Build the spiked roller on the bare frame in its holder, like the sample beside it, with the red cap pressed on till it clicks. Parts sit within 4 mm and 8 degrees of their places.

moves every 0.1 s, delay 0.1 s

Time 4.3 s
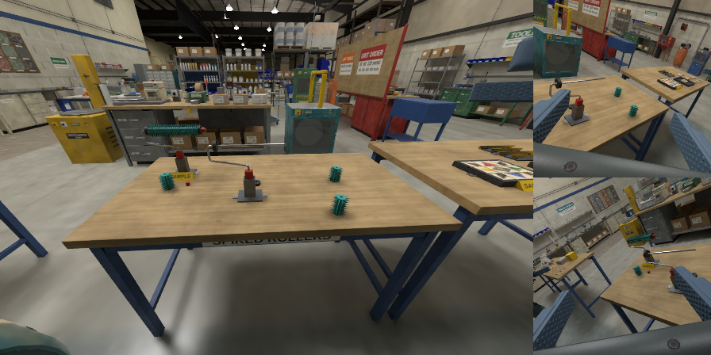C530 R554499300422507563562526574110e616567263 L427501290568507573574496433110e375569264 E512530

hold
R500498500 L500498500
R500493500e500493500 L500493500e500493500
R500486500e500486499 L500486500e501486500
R500480500e500480499 L500480500e501480500
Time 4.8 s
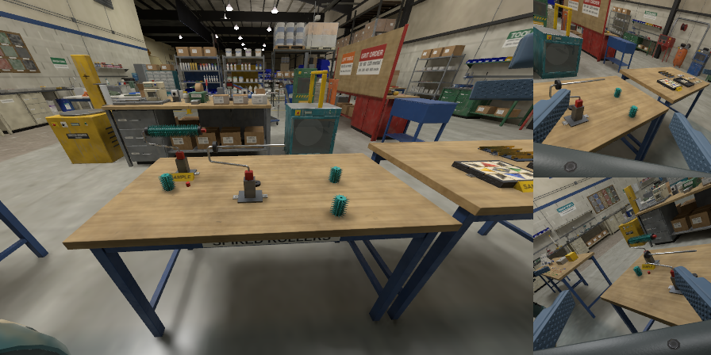C530 R554498300422507563562526574110e616567263 L427500290568506573574496433110e375569264 E512530

R500476500e500476501 L500476500e499476500
R500473500e501473502 L500473500e497473500
R500475500e501475501 L500475500e498475500
R500479500e500479500 L500479500e500479500
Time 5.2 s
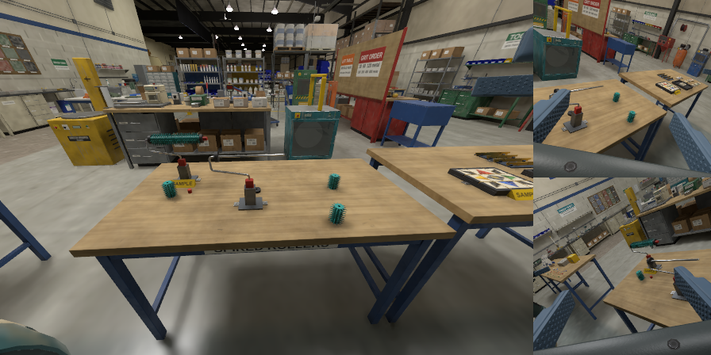C530 R554497300422507563562526574110e616565264 L427499290568507573574496433110e374567264 E512530

R500480500e500480500 L500480500e501481500
R500479500e500479500 L500479500e500479500
R500479500e500479500 L500479500e500479500
R500480500e500480500 L500480500e500481500
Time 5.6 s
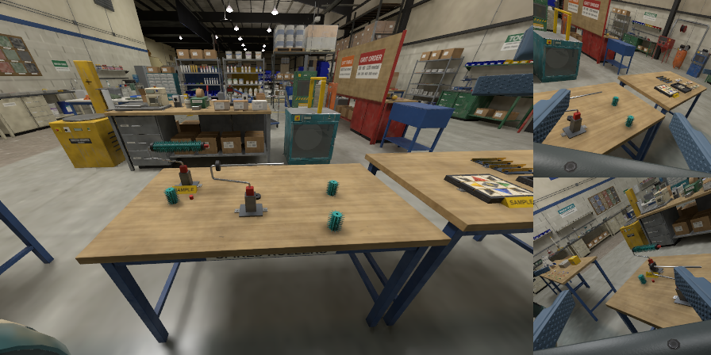C530 R554497300422507563562526574110e616565264 L427499290568507573574496433110e374567264 E512530

R500481500e500481500 L500481500e500481500
R500481500e500482500 L500482500e500482500
R500482500e500482500 L500482500e501482500
R500483500e499483499 L500483500e501483500
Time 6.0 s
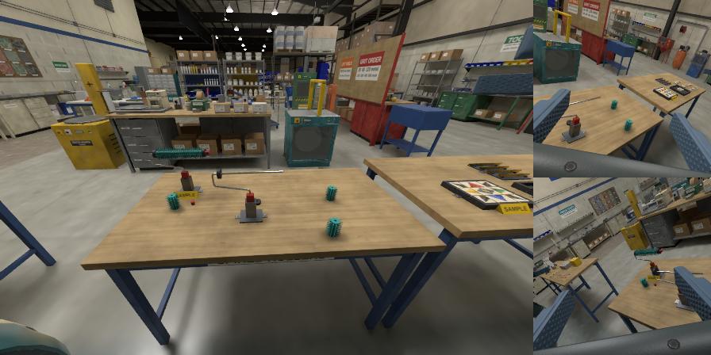C530 R554497300422507563562526574110e616565264 L427499290568507573574496433110e374567264 E512530

R500487500e499487498 L500487500e503487501
R500493500e499493498 L500493500e502494501
hold
hold
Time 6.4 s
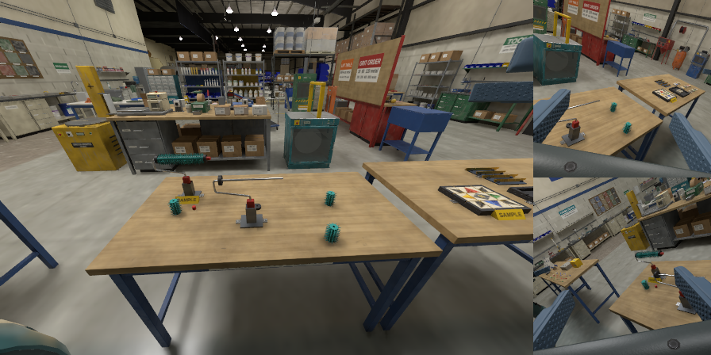C530 R554499300422507563562526574110e616567263 L427501290568507573574496433110e375570264 E512530

hold
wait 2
B502502502
B507506506
B513511511
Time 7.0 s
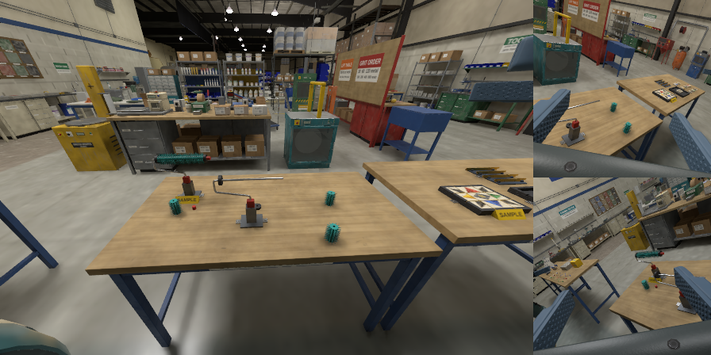C530 R554498300422507563562526574110e615567265 L427500290568506573574496433110e374569265 E512530

B519516517
B524522522
B529526526
B533530530
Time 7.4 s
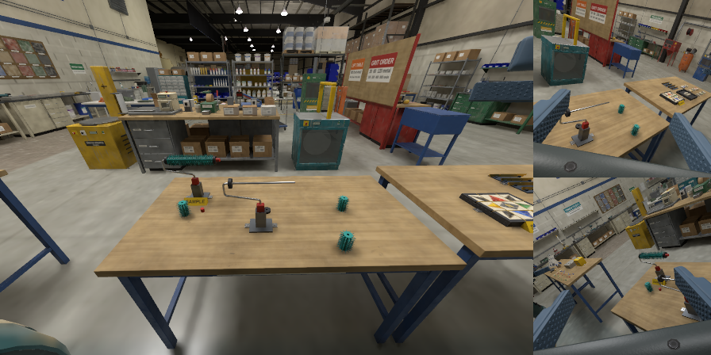C530 R554498300422507563562526574110e614567267 L427500290568507573574496433110e373569265 E512530

B536533533
B539536536
B541538537
B541539538
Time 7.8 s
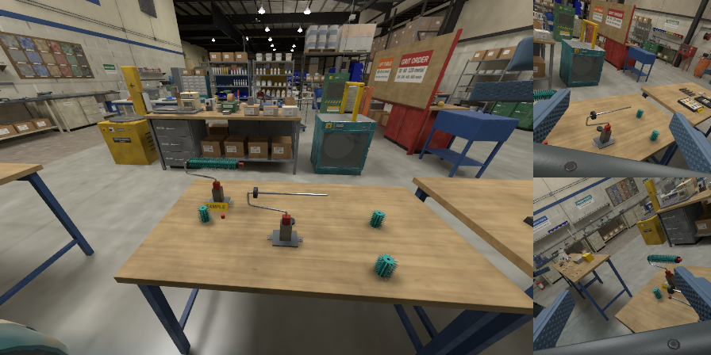C530 R554498300422507563562526574110e613567268 L427500290568507573574496433110e373569265 E512530

B541538538
B541537538
B539536536
B536534534
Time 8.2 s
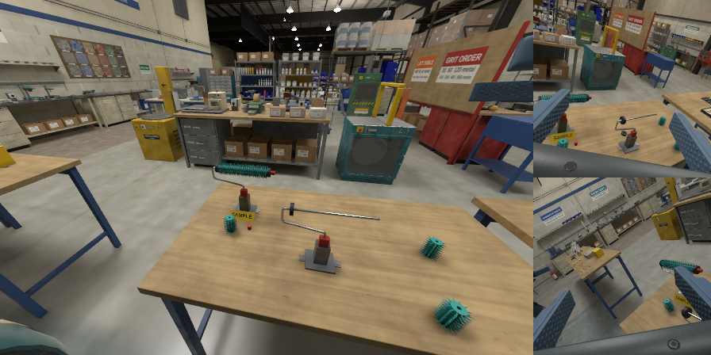C530 R554498300422507563562526574110e614567267 L427500290568507573574496433110e373569265 E512530

B533531531
B530527527
B525522522
B520517518
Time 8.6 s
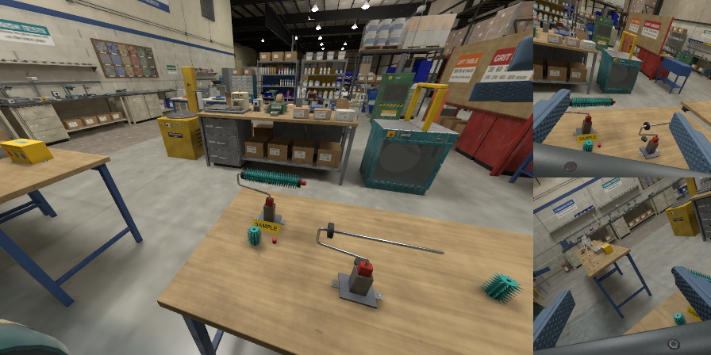C530 R554498300422507563562526574110e615567265 L427500290568507573574496433110e374569264 E512530

B514512513
B508507508
hold
hold
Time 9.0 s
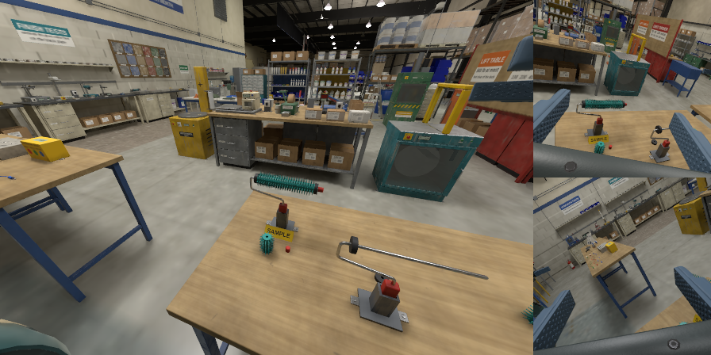C530 R554498300422507563562526574110e616567263 L427501290568507573574496432110e375569264 E512530

hold
hold
hold
E495502
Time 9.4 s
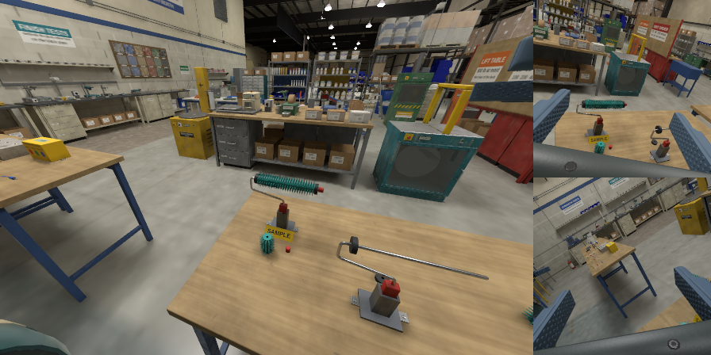C530 R554498300422507563562526574110e616567263 L427500290568507573574496433110e375569264 E512530

E474509
E442520
E409531
E386539
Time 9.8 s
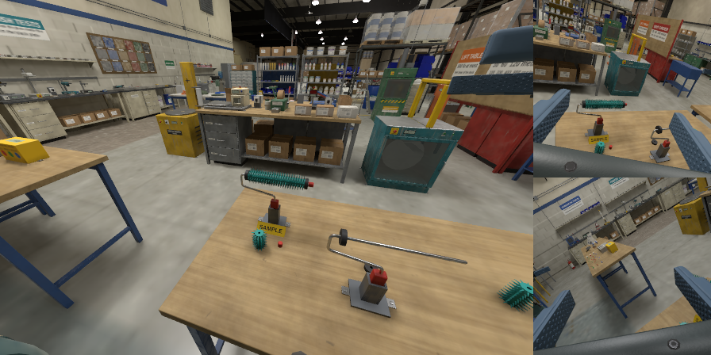C532 R544497307415507551551526582110e610566279 L419499280557507582582496443110e371568247 E504532

E381541
E394536
E424526
hold
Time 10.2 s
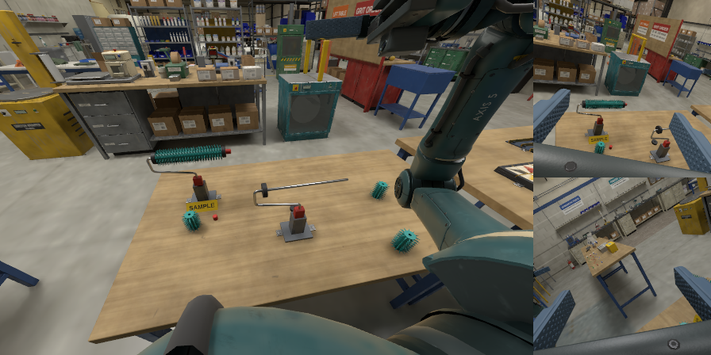C542 R501494321400507506508526596110e573562326 L404496238512507599599496488110e376564187 E476542

hold
hold
hold
hold
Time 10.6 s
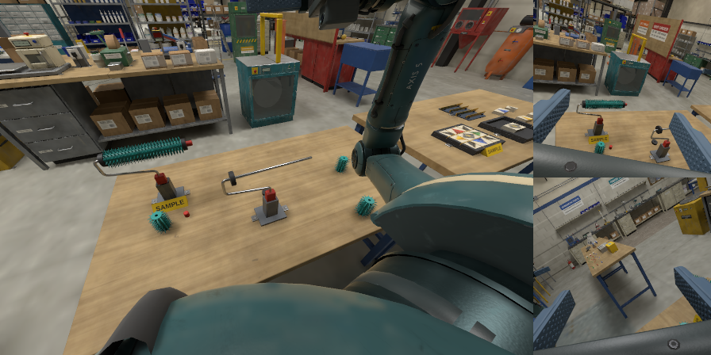C544 R492493321400507496498526597110e563561334 L403495229502507600600496498110e381564175 E471544

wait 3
R498500500501499500500
R494501500502498499500
R489503500502497499500
R484504501503496498500
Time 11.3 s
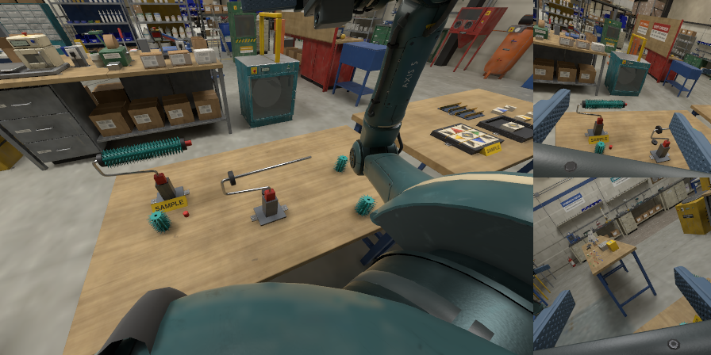C544 R490493321401508493496523597110e561561334 L403495229502507600600496498110e381564175 E471544

R479505501505495498500
R474506499507493497500e489496503
R469509498508492497500e488495503
R465511496509492496500e484495504
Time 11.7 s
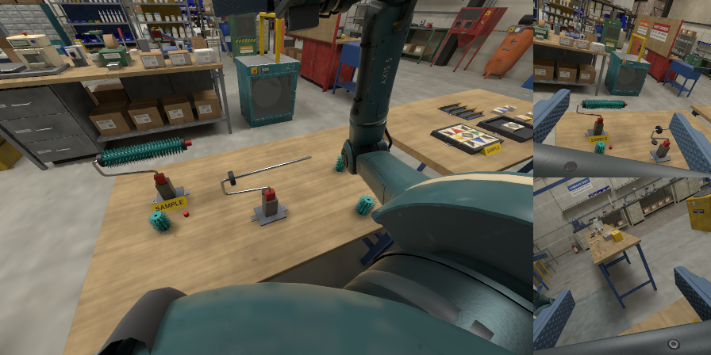C544 R479496320402513485487515598110e556560335 L403495229502507600600496498110e381564175 E471544

R461514495510491496500e479495503
R457517493512489496500e479494503
R453522489513488495500e476494502
R451527486515488495500e476491502
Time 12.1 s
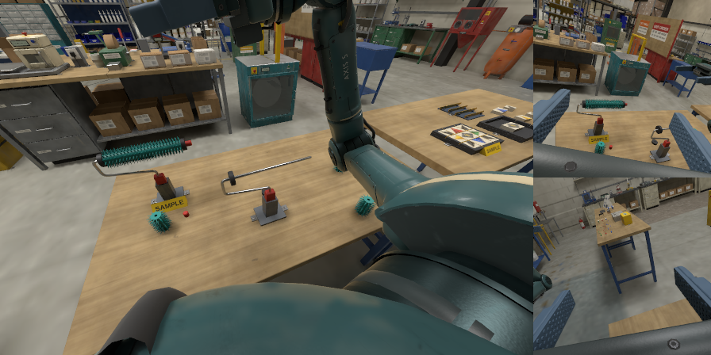C544 R460504317407524472471499596110e546557337 L403495229502507600600496498110e381564175 E471544

R449531484516488495500e475490501
R448537482518487494500e473491500
R449542479519486494500e472488499
R451548477521485494500e473487498
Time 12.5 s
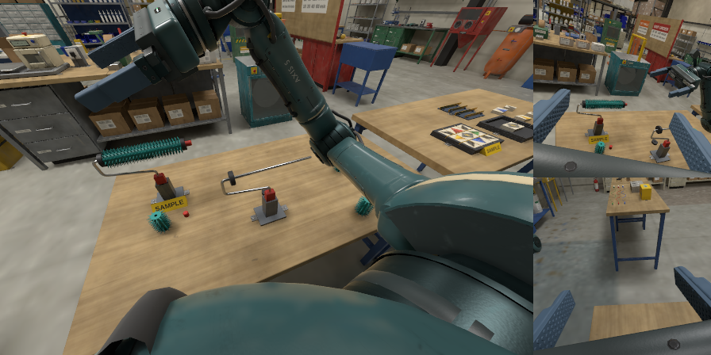C544 R438519309416540463452479585110e534553337 L403495229502507600600496498110e381564175 E471544

R454554477523485494500e473486497
R458558478524484494500e474485496
R463562481525484493500e473487494
R469565485525483493500e474487493
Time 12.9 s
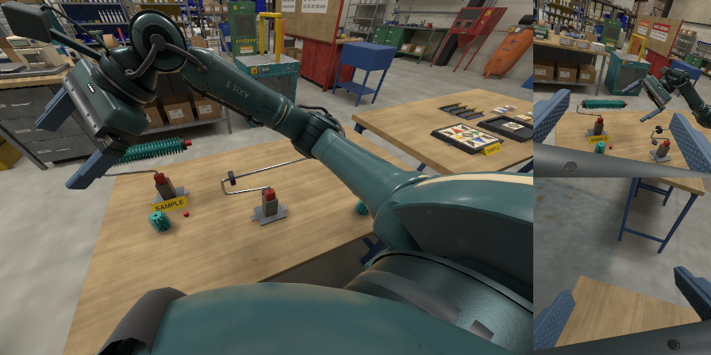C544 R420544299430561462431458559110e522547335 L403495229502507600600496498110e381564175 E471544

R474567490526483493500e474484492
R480566495527482493500e475484491
R486564502527482493500e476486490
R491562509527482493500e478484490
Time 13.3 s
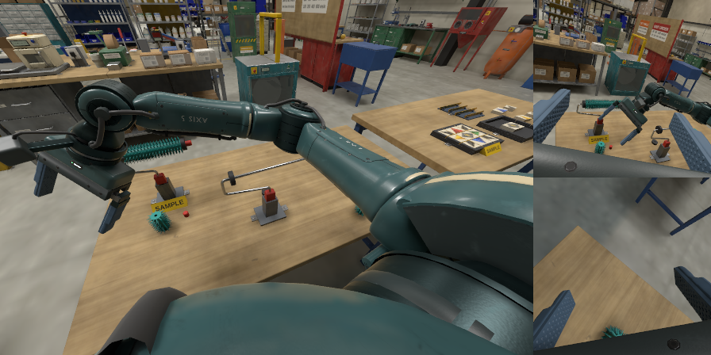C544 R411572297447580473415451520110e512541331 L403495229502507600600496498110e381564175 E471544

R496557515527482493500e480485490
R499551521526483492500e483487489
R501544526525483492500e483487489
R503537529524484492500e484487489
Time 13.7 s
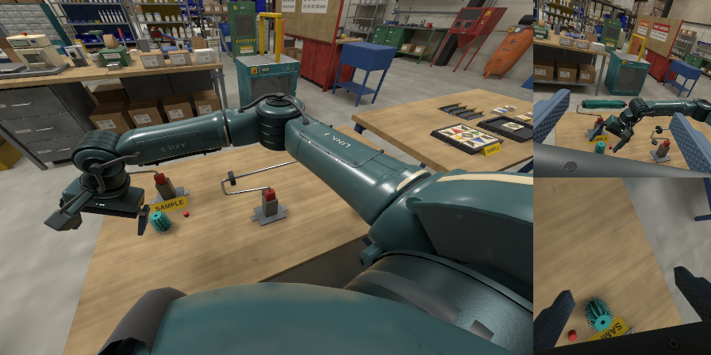C544 R410595305461592495411461479110e504535326 L403495229502507600600496498110e381564175 E471544

R505530530522485492500e486490490
R505523531520486492500e489491491
R505518531518488493500e491491492
R504513529516489494500e490492492
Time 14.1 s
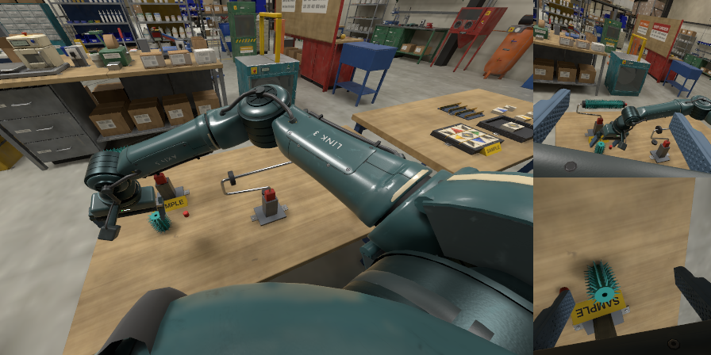C544 R412606319470594516415482451110e499531322 L403495229502507600600496498110e381564175 E471544

R504508525514491494500e493492493
R503505521511493495500e494494494
R502503517508494496500e496497496
R502502511506496497500e497498497
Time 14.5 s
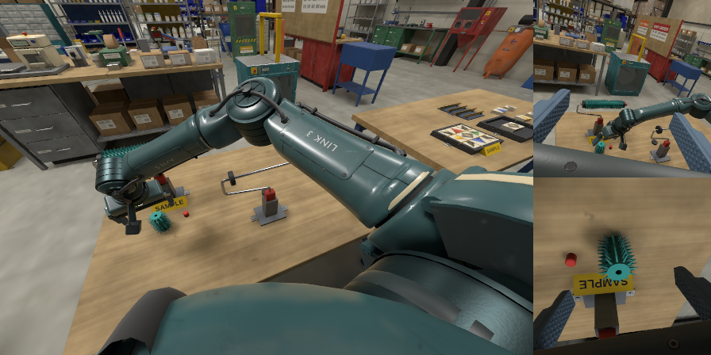C544 R413609328475593528421497439110e496529320 L403495229502507600600496498110e381564175 E471544

R501500506e498497498
R500500502501499500500
hold
hold
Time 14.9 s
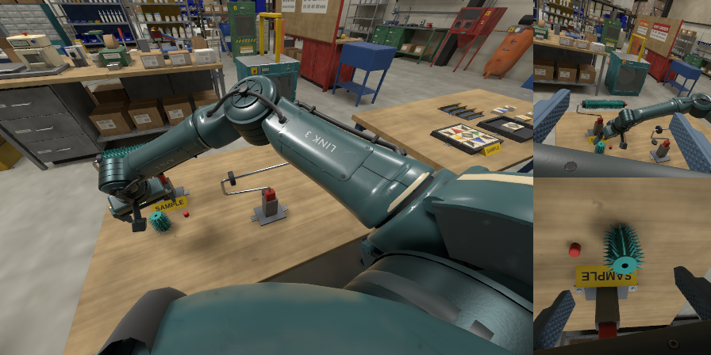C544 R413609330475592531422500437110e496528320 L403495229502507600600496498110e381564175 E471544

hold
R498509500
R496519500500500500494
R494526501
R493527504500500500494e492525495
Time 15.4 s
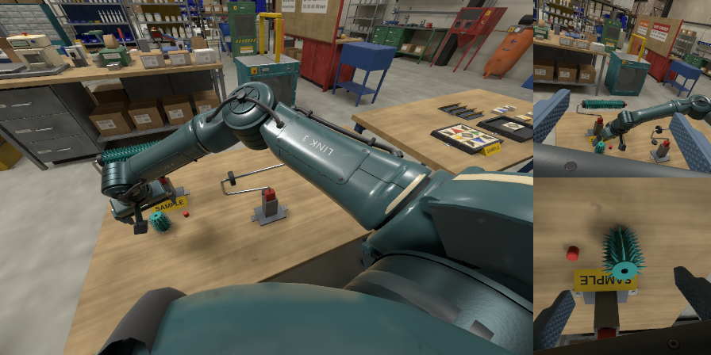C544 R412614330475592530422500437104e494533318 L403495229502507600600496498110e381564175 E471544

R494525505e496529496
R495520506500501500494
R496515506
R497512504501500500494
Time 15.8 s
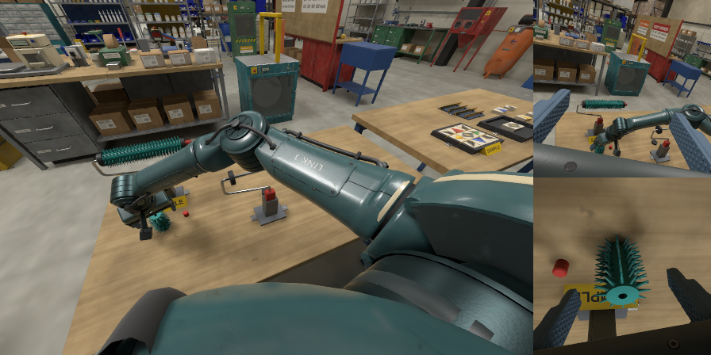C544 R410624332476592530422500438094e492543316 L403495229502507600600496498110e381563175 E471544

hold
R500502501500500500494
hold
R500500500500500500494
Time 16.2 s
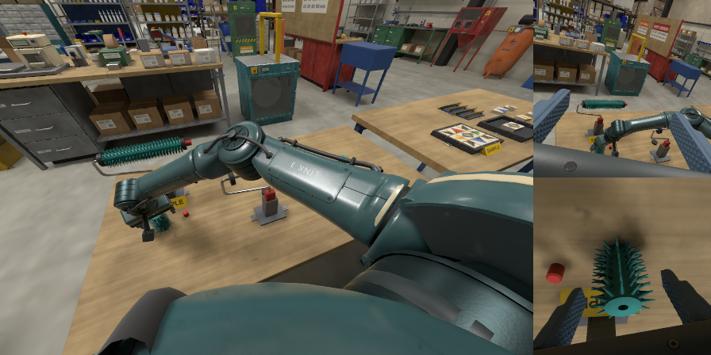C544 R409626333476592531422500438082e491544315 L403495229502507600600496498110e381563175 E471544

hold
R500500500500500500494
hold
R500500500500500500494
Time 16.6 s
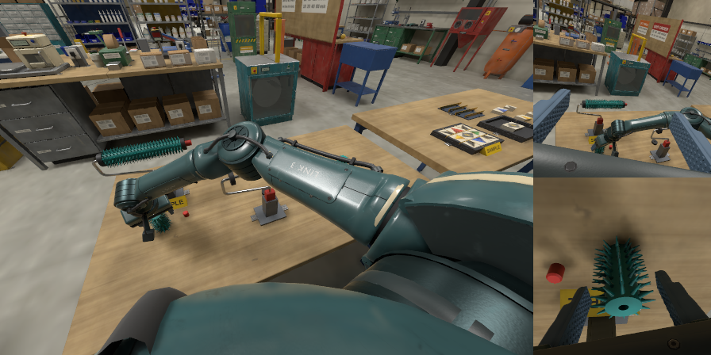C544 R409626333476592531422500438070e491544315 L403495229502507600600496498110e381563175 E471544

hold
R500500500500500500494
hold
R500500500500500500494
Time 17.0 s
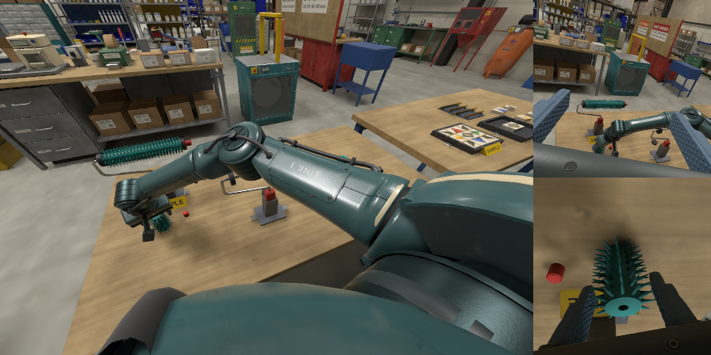C544 R409626333476592531422500438058e491544315 L403495229502507600600496498110e381563175 E471544

hold
hold
hold
R500487500498501501494
R502474501496503502500
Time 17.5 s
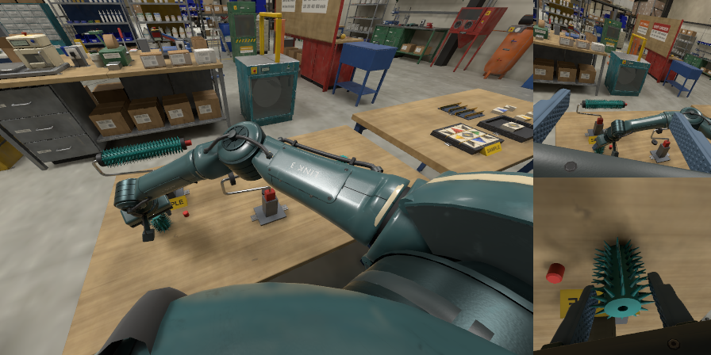C544 R409626332476592531422500438056e492543316 L403495229502507600600496498110e381563175 E471544

R510462505493505504500
R520459508490507505500
R530463514489508505500
R537471518488509505500
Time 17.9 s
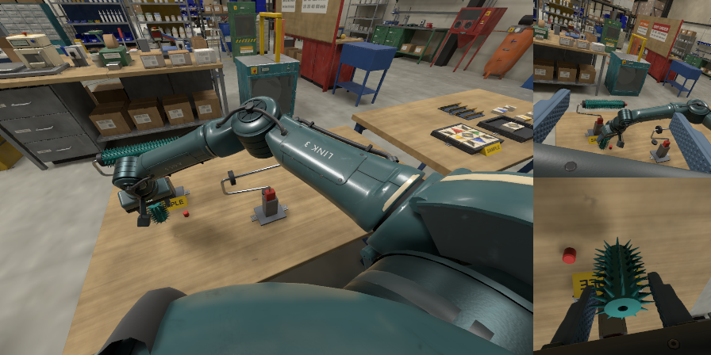C544 R415610335472593523417489445056e504532326 L403495229502507600600496498110e381563175 E471544

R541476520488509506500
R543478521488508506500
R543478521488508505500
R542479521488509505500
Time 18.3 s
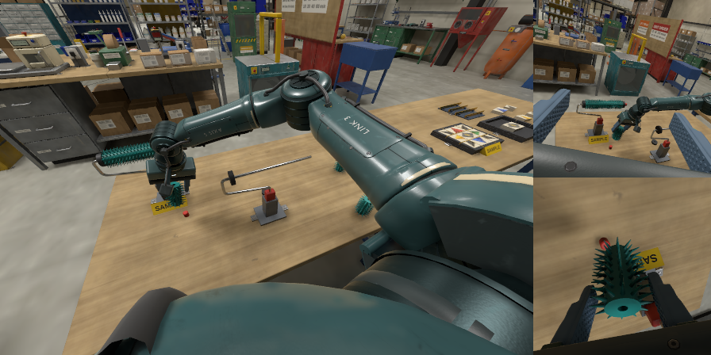C544 R432599344466594510413473459056e527528336 L403495229502506600600496498110e381563175 E471544

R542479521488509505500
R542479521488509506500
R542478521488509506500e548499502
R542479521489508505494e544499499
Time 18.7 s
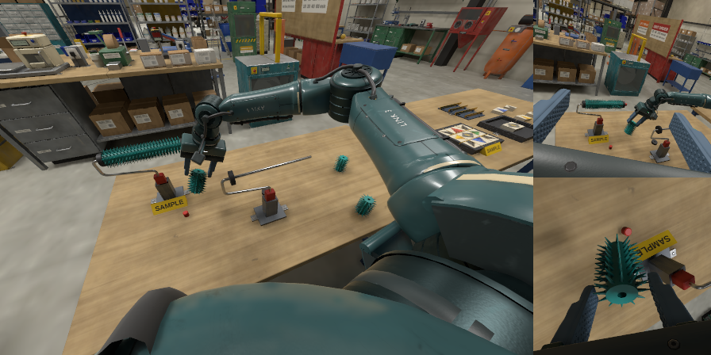C544 R451590353459591499411460477050e549528339 L403495229502507600600496498110e381563175 E471544

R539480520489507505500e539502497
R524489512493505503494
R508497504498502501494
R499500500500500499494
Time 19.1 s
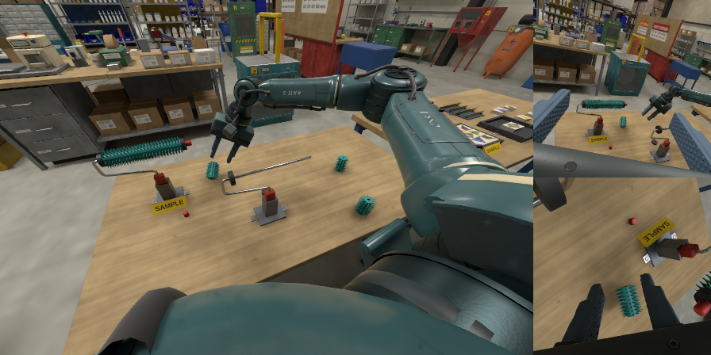C544 R463584359453588492413452491038e559528338 L403495229502507600600496498110e381564175 E471544

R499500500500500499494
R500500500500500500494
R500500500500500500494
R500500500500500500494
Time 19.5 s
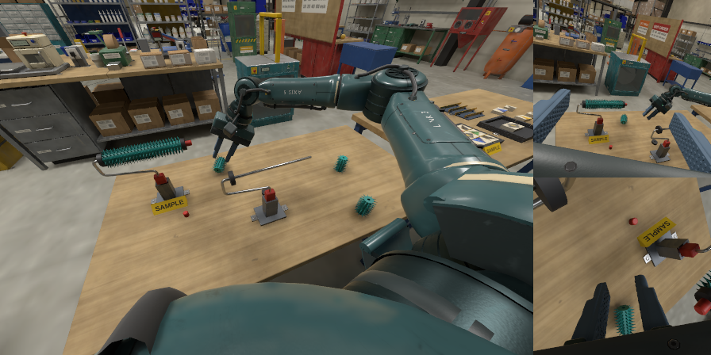C544 R463584360453588492412453491026e559528338 L403495229502507600600496498110e381564175 E471544

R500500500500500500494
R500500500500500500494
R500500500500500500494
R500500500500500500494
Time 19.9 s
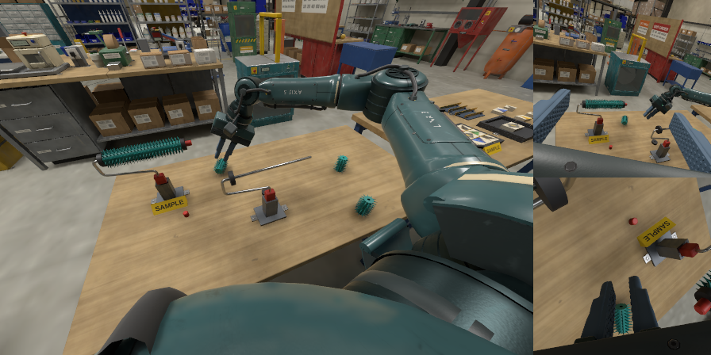C544 R463584360454588492412453491014e559528338 L403495229502507600600496498110e381564175 E471544

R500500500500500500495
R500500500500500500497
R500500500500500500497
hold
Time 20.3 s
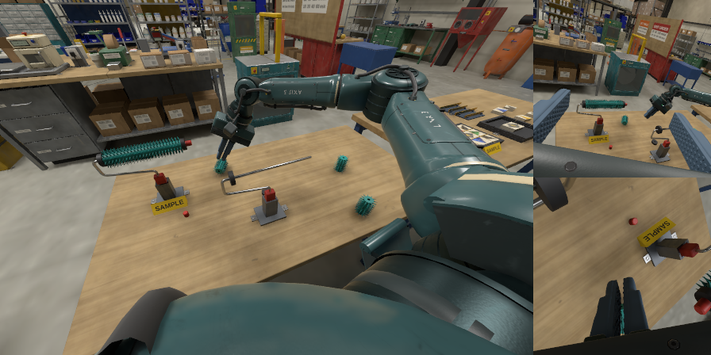C544 R463584360454588492412453491002e559528338 L403495229502507600600496498110e381564175 E471544

R502502502500500500540
R509505507501501499540
R517508514503503499540
R525512521504504499540
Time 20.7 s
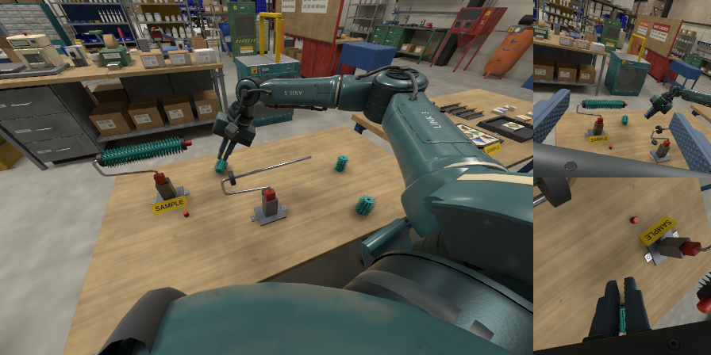C544 R466585362454589493412454491016e562529338 L403495229502507600600496498110e381564175 E471544

R530515524504505498540
R531515525505505498540
R528514522505504498540
R522511517503503498540
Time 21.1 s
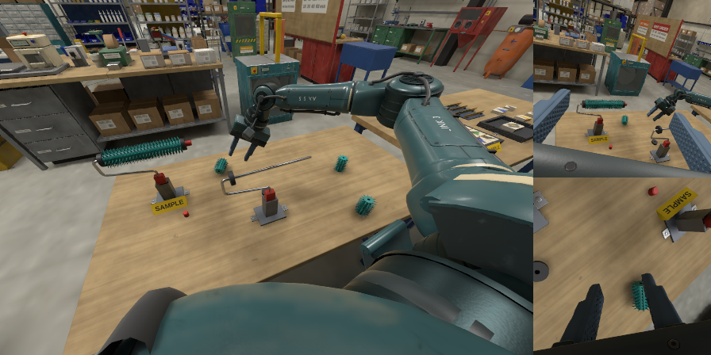C544 R478591372456590502410456494052e570532336 L403495229502507600600496498110e381564175 E471544

R514507512502502499540
R506503506501501500532
hold
hold
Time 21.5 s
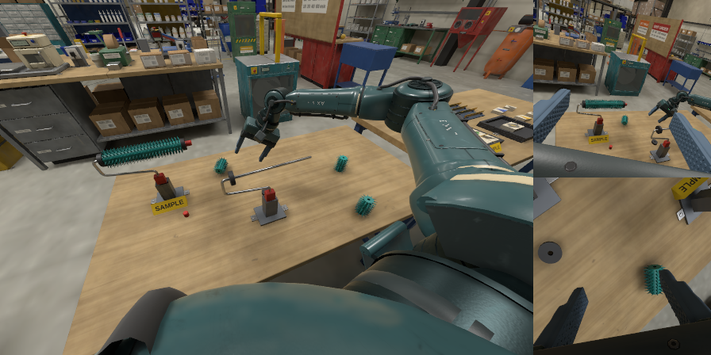C544 R483594376457590506410457495088e571532335 L403495229502507600600496498110e381564175 E471544

hold
B503501500
B512507500
B526514500
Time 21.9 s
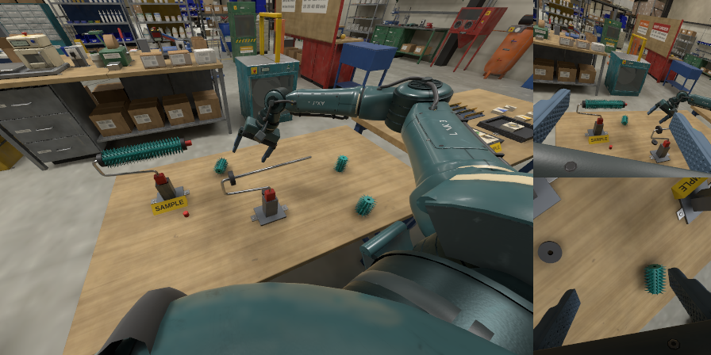C544 R483593376457590506410457495098e570532336 L403495229502506600600496498110e380564176 E471544

R498501501 B536520500
B538521500
B530517500
B515508500
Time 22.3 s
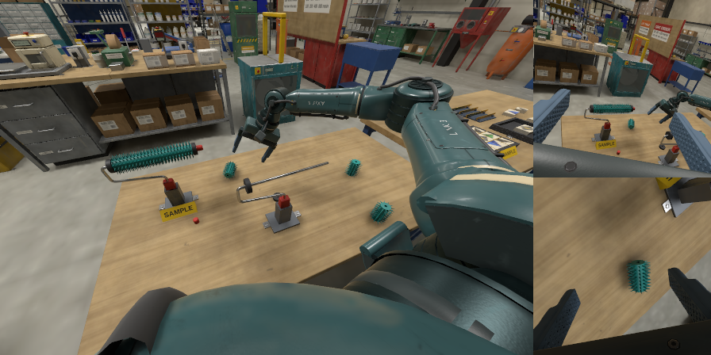C544 R484594376457590505410457496098e571532336 L403495229502507600600496498110e380563176 E471544

hold
hold
hold
hold
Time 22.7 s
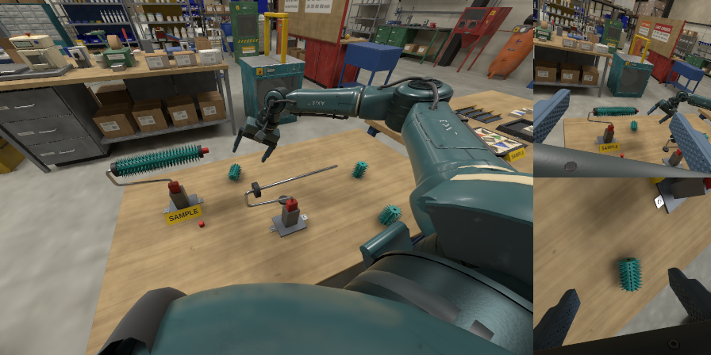C544 R483593376457590506410457495098e571532335 L403495229502506600600496498110e381564175 E471544

hold
hold
hold
hold
R494508505503503499500
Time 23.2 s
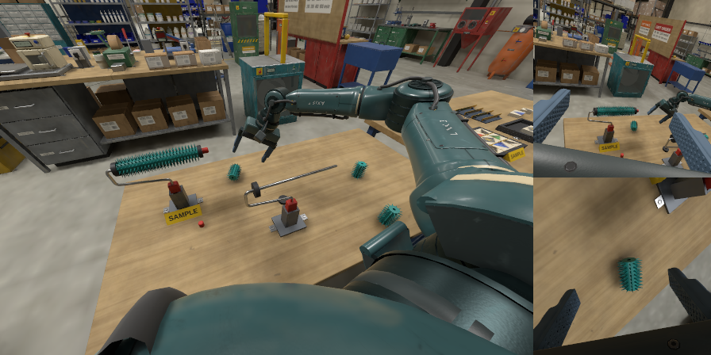C544 R483593376457590506410457495098e571532335 L403495229502507600600496498110e381564175 E471544

R488517510505505498500
R482526515508508497500
R479532519510510496500
R478534520511511496500
